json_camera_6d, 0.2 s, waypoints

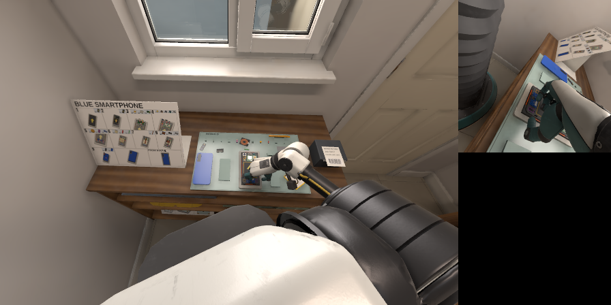R 118 117 719, 0 54 84, -100 -5 3, 23, tips 17 20 107, 17 73 108, 6 44 74, -9 40 65, -21 40 59. Base. Camera 708, 0 -53 -85
{"arm": {"position": [0.118, 0.117, 0.719], "rotation": [-0.058, 0.843, -0.534, -0.998, -0.050, 0.029], "gripper": 0.023, "thumb": [0.017, 0.020, 0.107], "index": [0.017, 0.073, 0.108], "middle": [0.006, 0.044, 0.074], "ring": [-0.009, 0.040, 0.065], "little": [-0.021, 0.040, 0.059]}, "base": [0.000, 0.000, 0.000]}

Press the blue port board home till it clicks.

{"arm": {"position": [0.118, 0.120, 0.723], "rotation": [-0.058, 0.843, -0.534, -0.998, -0.050, 0.029], "gripper": 0.023, "thumb": [0.016, 0.020, 0.106], "index": [0.017, 0.073, 0.108], "middle": [0.006, 0.044, 0.073], "ring": [-0.009, 0.040, 0.066], "little": [-0.021, 0.040, 0.059]}, "base": [0.000, 0.000, 0.000]}
